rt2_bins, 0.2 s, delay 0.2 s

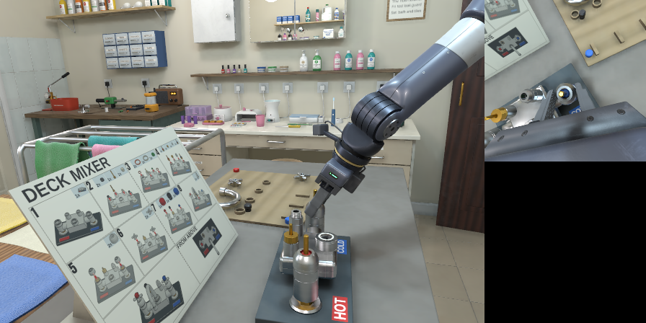R 572 211 106, 49 -10 -87, -21 -98 0, 40. Base. Camera 473 920 416, 33 -90 -28, -94 -33 -4

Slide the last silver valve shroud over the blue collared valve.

0 128 128 128 128 127 128 128 128 128 128
